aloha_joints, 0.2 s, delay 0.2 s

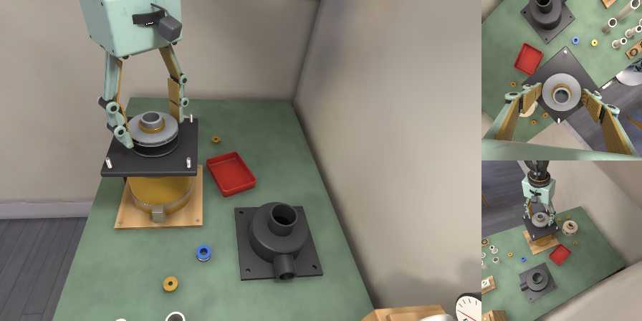R joints 36 41 93 0 45 102, 705 -482 234, 0 0 -100, -67 74 0, 109. Torso joints 166. Camera 250 -584 581, 70 -14 -70, -10 -99 9
[0.621, 0.722, 1.629, 0.001, 0.791, 1.780, 0.62, 0.166]

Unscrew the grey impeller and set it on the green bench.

[0.621, 0.722, 1.629, 0.001, 0.791, 1.782, 0.34, 0.166]
